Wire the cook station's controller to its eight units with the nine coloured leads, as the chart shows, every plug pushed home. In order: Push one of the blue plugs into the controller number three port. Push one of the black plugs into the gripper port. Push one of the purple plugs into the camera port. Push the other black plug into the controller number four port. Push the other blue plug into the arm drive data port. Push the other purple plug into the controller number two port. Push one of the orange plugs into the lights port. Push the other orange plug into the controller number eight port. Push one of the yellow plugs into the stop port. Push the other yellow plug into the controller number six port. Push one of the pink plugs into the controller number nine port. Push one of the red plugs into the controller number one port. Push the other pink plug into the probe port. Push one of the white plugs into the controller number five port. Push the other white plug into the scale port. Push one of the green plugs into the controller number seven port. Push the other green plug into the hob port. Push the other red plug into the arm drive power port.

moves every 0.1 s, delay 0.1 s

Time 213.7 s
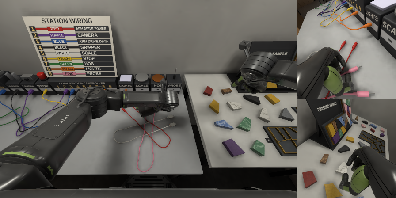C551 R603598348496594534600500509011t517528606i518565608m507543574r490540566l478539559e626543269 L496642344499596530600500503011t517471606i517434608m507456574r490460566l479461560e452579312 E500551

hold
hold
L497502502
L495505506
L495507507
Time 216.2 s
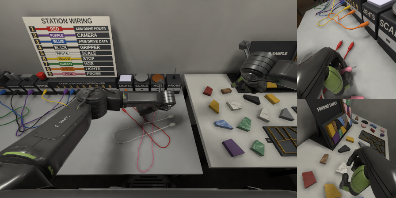C551 R603598348496594534600500509011t517528606i518565608m507543574r490540566l478539559e625543269 L493644348499596529600500503000t518465604i519443607m507456572r490460563l479461557e451580311 E500551

L467470490500490500500m500500497e475463512
L458474488500488500500m500500497r500500497l500500498e470463509
L455477487499486500500m500500497r500499497l500500498e468462505
L455479486499486500500e471461502
L455480486499486500500m500500497r500499498l500499498e471460499
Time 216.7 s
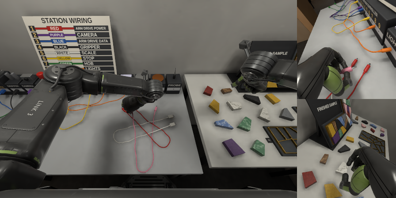C551 R603597348496594534600500509011t517528606i518565608m507543574r490540566l478539559e625543269 L474630343494595529597500523000t518465605i519444607m507456567r490460558l479460553e436561316 E500551

L454482484499485500500e471462495
L455485481499484500500e471466492
L458494473499484500500m500499498r500499499l500499499e473478491
L461502467500485500500e471493490
L464507464500485500500e470501489
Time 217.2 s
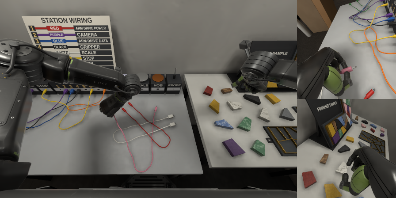C551 R603597348496594534600500509011t517528606i518565608m507543574r490540566l478539559e626543269 L451624332486596526587499549000t518465605i519444607m507455563r490458557l478459551e420543313 E500551

L465509463499485500500r499499499
L466509463499486500500
L467509465499487501500
L470508477498492501500e474509485
L475506494497500502500e484508490
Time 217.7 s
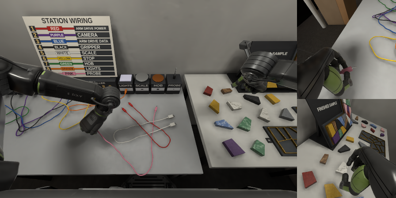C551 R603598348496594534600500509011t517528606i518565608m507543574r490540566l478539559e626543269 L432629313480596521573500569001t518465605i519444607m507455563r490458556l478459551e403544306 E500551

L489502519496512503500
L503499540496521504500
L510498549496524505500
L511499549496524505500
L510503548497525505500
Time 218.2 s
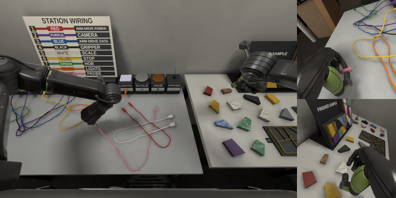C551 R603598348496594533600500509011t517528606i518565608m507543574r490540566l478539559e626543269 L430630329479596520589510545001t518465605i519444607m507455563r490458556l478459551e405546307 E500551

L509507548498524505500
L511512546499522505500
L514516543500519504500
L516514532500512503500
L514510521
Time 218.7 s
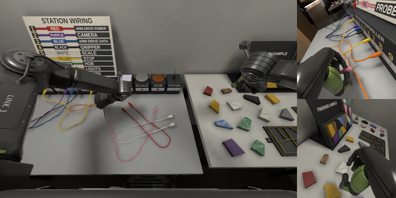C551 R603598348496594534600500509011t517528606i518565608m507543574r490540566l478539559e626543269 L437636354479595524598520508001t518465605i519444607m507455563r490458556l478459551e420549314 E500551

L508505510501502500500
hold
hold
L499499499
hold
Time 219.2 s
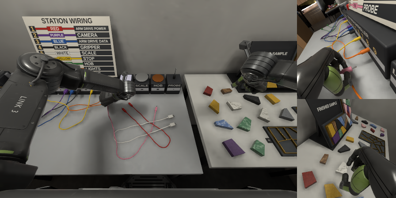C551 R603598348496594534600500509011t517528606i518565608m507543574r490540566l478539559e626543269 L440638358479595524598520505001t518465605i519444607m507455563r490458556l478459551e425552315 E500551

hold
L500500499
L500500499
hold
hold
L499499505500499500500
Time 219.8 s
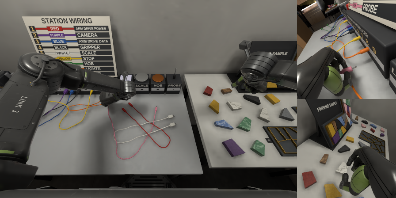C551 R603598348496594534600500509011t517528606i518565608m507543574r490540566l478539559e626543269 L441639358479595525598520505001t518465605i519444607m507455563r490458556l478459551e425552315 E500551

L499498510501498500500
L499499514501497500500
L499499516501497500500
L499499517501497499500
L499498517i503515490r500499500e506512501
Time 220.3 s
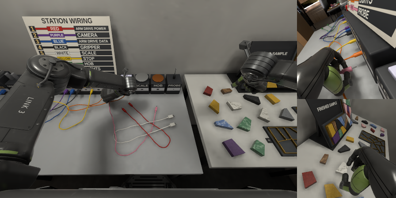C551 R603598348496594534600500509011t517528606i518565608m507543574r490540566l478539559e626543269 L441639365478594525597520510001t518465605i519444607m507455563r490458556l478459551e429554316 E500551

L499498514501499500500e504514500
L498499509e504510500
L499499507e502508499
L499500505e501508499
L498499504
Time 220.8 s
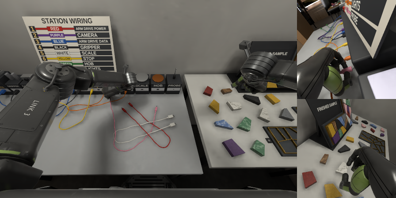C551 R603598348496594534600500509011t517528606i518565608m507543574r490540566l478539559e626543269 L441639372478594525597520512001t518465605i519444607m507455563r490457556l478459551e431559316 E500551

L499498503
L500499502
hold
hold
L499499504
